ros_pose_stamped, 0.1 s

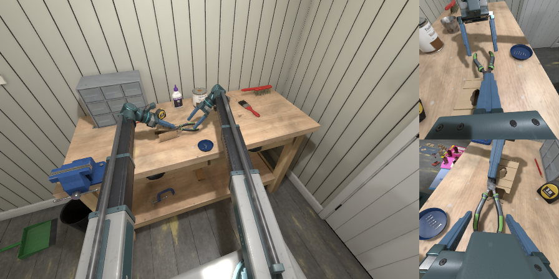R 846 -198 945, -10 72 -68, 99 15 1, 80. L 828 -79 965, 1 -80 -60, -100 -1 0, 0. Camera 40 -28 1575, 69 -24 -68, -33 -94 0
right_pose: {position: {x: 0.8464, y: -0.1982, z: 0.9446}, orientation: {x: -0.596, y: -0.697, z: -0.265, w: 0.298}}
right_gripper: {position: 0.0800}
left_pose: {position: {x: 0.8275, y: -0.0794, z: 0.9655}, orientation: {x: 0.634, y: -0.629, z: 0.319, w: 0.317}}
left_gripper: {position: 0.0000}

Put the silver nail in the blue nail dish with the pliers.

right_pose: {position: {x: 0.8470, y: -0.1983, z: 0.9447}, orientation: {x: -0.597, y: -0.697, z: -0.264, w: 0.297}}
left_pose: {position: {x: 0.8278, y: -0.0787, z: 0.9615}, orientation: {x: 0.636, y: -0.632, z: 0.315, w: 0.310}}
